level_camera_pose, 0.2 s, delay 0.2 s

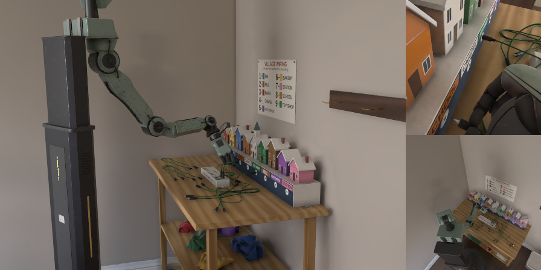R 154 571 2379, 36 90 25, 22 17 -96, 0, tips 23 42 129, 25 65 131, 8 54 75, -13 52 66. Base. Camera 613, 0 17 99, 100 2 0
R538643845536590525522517404000t500500500i500500500m500500500r500500500 B500500500

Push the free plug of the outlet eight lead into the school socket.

R541643845529592525529517406000t502509496i502491495m500500501r500500501
